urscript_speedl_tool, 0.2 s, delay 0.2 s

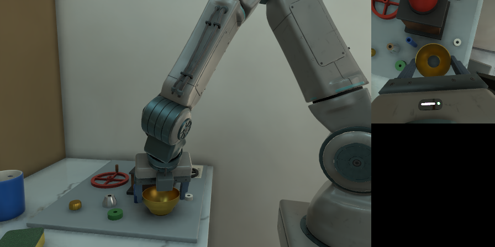R -53 260 541, -9 86 50, 98 0 18, 87. Camera 316, 0 17 99, 100 -1 0

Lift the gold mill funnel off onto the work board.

speedl(in_tool([0.000, 0.000, 0.000, 0.00, 0.00, 0.00]), a=5)
rq_move(23)
